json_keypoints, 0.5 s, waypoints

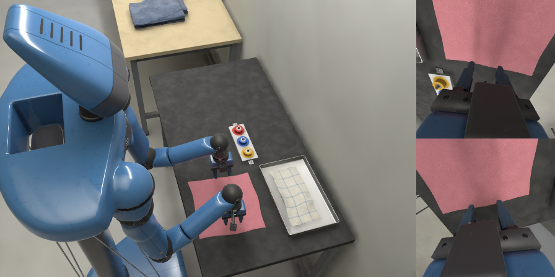R 437 -112 75, 9 3 -100, 99 -10 9, 50. L 460 113 73, 9 -2 -100, -99 10 -9, 50. Base. Camera 125 -770 1508, 18 59 -78, 96 -27 2
{"right": {"points": [426.6, -115.7, 194.0, 402.9, -108.9, 71.5, 471.9, -115.9, 77.6]}, "left": {"points": [449.6, 115.7, 193.0, 425.5, 116.4, 70.3, 495.3, 109.6, 76.7]}, "base": [0.0, 0.0, 0.000]}

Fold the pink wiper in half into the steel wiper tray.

{"right": {"points": [436.8, -112.5, 136.2, 402.4, -111.3, 16.1, 472.0, -112.4, 16.3]}, "left": {"points": [449.6, 110.7, 135.4, 415.1, 110.8, 15.2, 485.6, 109.7, 15.6]}, "base": [0.0, 0.1, 0.000]}
